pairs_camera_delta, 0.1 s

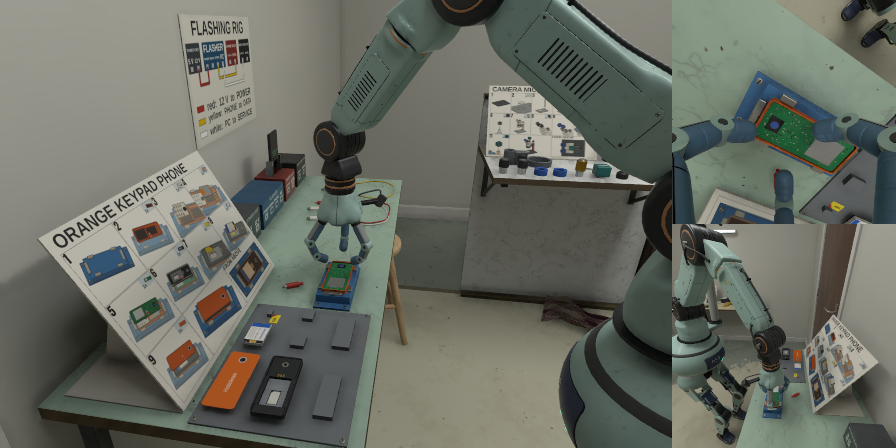R 10 70 921, 1 91 41, -17 41 -90, 54, tips 0 -35 136, 31 18 136, -31 18 136. Base. Camera 496, -1 -91 -41

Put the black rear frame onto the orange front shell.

position x=-7 y=+9 z=-19 rotation rx=+0.1 ry=+5.9 rz=+2.7 grip=+17 thumb thumb_x=+0 thumb_y=-11 thumb_z=+11 index index_x=+10 index_y=+6 index_z=+11 middle middle_x=-10 middle_y=+6 middle_z=+11 | base forward=+0 left=+0 turn_left=+0.0
